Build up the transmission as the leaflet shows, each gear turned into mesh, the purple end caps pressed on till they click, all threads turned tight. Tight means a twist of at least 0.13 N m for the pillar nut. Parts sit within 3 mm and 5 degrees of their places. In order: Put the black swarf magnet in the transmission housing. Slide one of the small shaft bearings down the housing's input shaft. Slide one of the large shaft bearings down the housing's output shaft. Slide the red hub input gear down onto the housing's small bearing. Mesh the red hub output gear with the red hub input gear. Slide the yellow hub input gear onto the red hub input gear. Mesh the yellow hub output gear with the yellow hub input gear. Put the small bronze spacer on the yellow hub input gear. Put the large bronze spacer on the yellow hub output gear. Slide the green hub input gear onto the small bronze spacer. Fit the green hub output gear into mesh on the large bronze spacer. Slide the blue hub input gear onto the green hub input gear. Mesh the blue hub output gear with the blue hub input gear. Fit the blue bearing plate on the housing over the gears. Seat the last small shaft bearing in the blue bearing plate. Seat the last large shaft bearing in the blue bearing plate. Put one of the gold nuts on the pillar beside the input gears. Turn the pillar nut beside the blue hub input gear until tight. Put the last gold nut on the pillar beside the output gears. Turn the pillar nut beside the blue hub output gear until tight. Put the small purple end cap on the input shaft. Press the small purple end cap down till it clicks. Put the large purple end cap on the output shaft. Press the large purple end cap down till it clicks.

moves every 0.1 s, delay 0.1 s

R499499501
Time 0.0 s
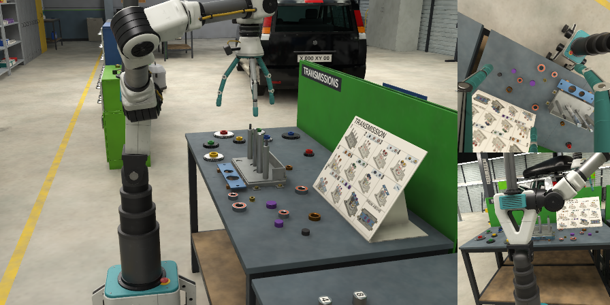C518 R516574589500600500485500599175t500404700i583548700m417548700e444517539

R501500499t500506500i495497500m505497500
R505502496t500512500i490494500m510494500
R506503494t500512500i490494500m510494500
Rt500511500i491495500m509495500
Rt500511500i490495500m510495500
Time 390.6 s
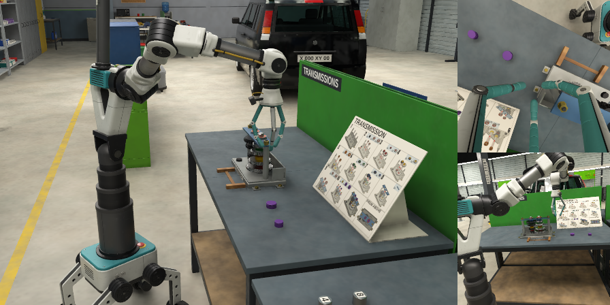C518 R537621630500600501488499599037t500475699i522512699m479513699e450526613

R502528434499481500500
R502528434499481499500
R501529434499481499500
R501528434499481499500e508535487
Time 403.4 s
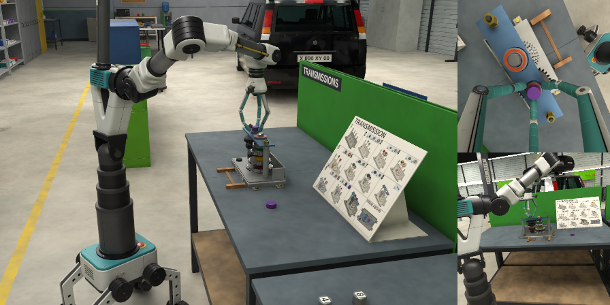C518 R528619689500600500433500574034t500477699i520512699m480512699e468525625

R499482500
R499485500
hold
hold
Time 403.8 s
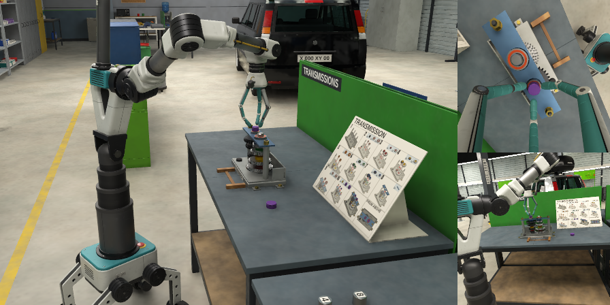C518 R528614689500600500433500574034t500477699i520512699m480512699e467523626

hold
Rt500502500i498499500m502499500
Rt500507500i493496500m507496500
R498498501t500503500i499499500m501499500
Rt500504499i494496498m506497498
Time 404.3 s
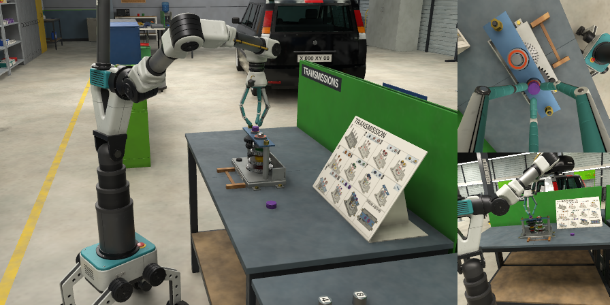C518 R528614689500600500433500574025t500481699i516510699m484509699e467523626

Rt500501500i499499500m502499500
Rt500503501i497498501m503499501
Ri498499501m502499501
Rt500504500i496498500m503498500
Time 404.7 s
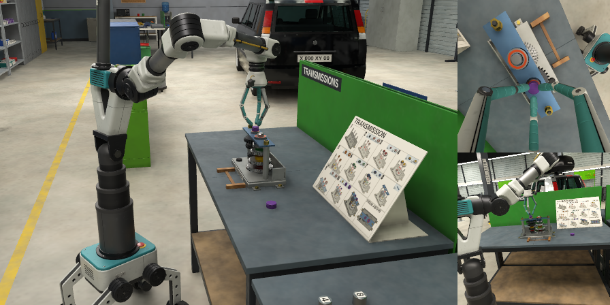C518 R528614689500600500433500574019t500484699i514508699m486508699e467523626

Rt500504498i495497498m505497498
Rt500509497i489493496m511493496
Rt500501500i499499500m501499500
Rt500503500i496498499m504498499
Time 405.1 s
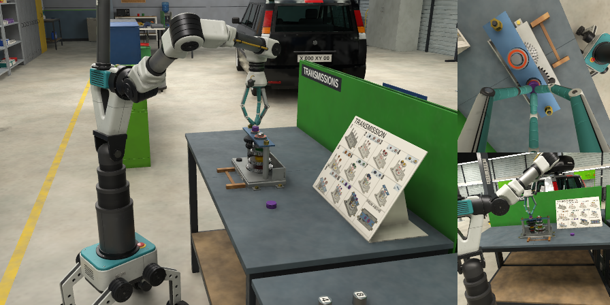C518 R528614689500600500433500574001t500491697i506503697m494503697e467523626

Rt500496502i505503502m495503502
Rm496503502
hold
hold
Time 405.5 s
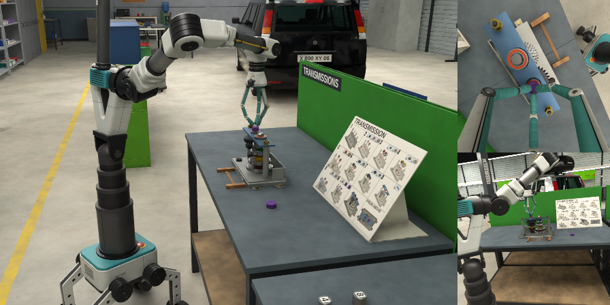C518 R528614689500600500433500574010t500488699i510505699m490506699e467523626

R499503500
R499508500
R499512500
R498513500
R498516499i500501501e507511496
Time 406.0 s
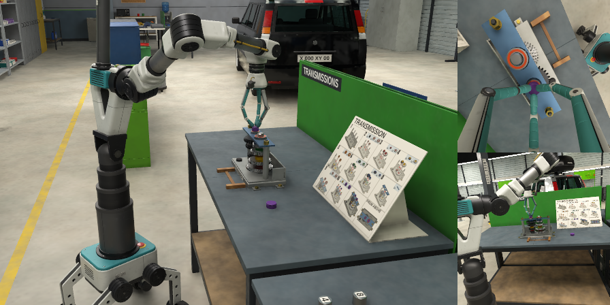C518 R528615689500600500433500574011t500487699i511505698m490506699e467523626

R499519499
R499519499t500501500i500502501m500501501
Rm500501501
hold
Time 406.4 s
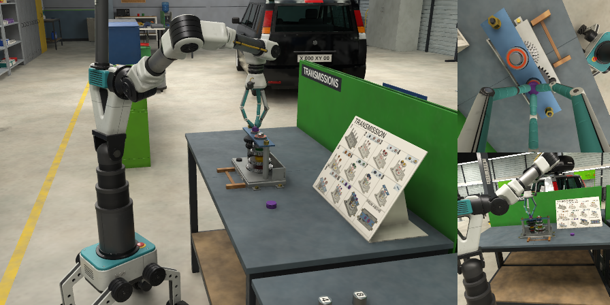C518 R528616689501600500433500574011t500486699i511504698m490505698e468524625

hold
R499508499
R499499497t500500501i501502502m499501502
R500491491t500493501i507505502m493505502
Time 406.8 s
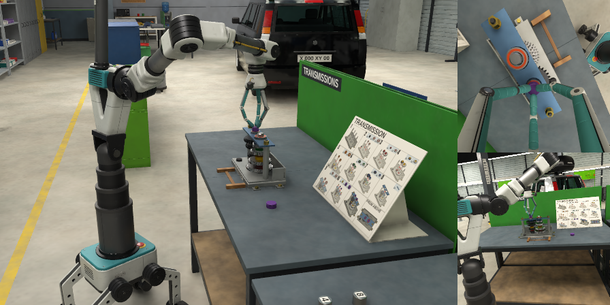C518 R528616689501600500433500574011t500487699i511505697m490505698e468524625

R500484481t500484501i514509502m486508502
R502481466t500486500i513508501m485507501
R502483453m492504500
R503490442
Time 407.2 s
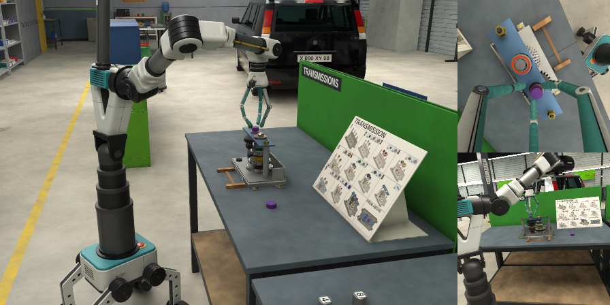C518 R529613684500600500433500574040t500473700i523513700m477513700e465524623

R505497436
R505501433
R506503432
R506505433
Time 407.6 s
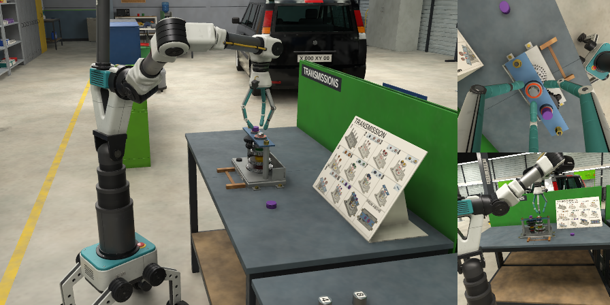C518 R531611664500600501433499574044t500471700i525515700m475514700e455526616

R506509434
R505519437
R505529441
R504537445
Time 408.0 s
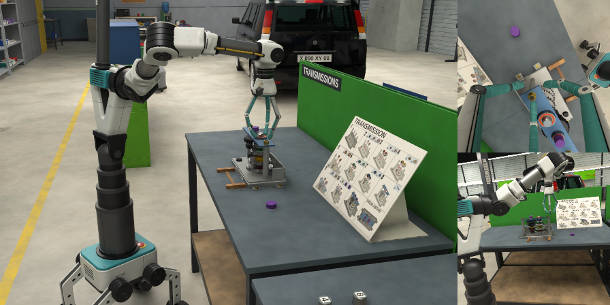C518 R533614642500600501433499574044t500471700i525515700m475514700e449529611

R504542449
R504545450
R504546451
R504546451
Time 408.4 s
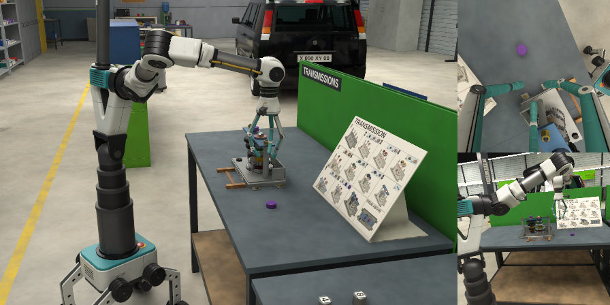C518 R534627625499600501433499574044t500471700i525515700m475514700e448534607

R504546453e510528492
R503546459e511529493
R502545467e512528494
R501538479
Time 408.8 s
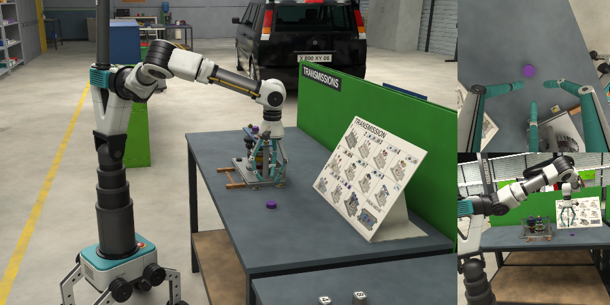C518 R536643609499600501433499574044t500471700i525515700m475514700e450542604

R500529488
R499517495
hold
hold
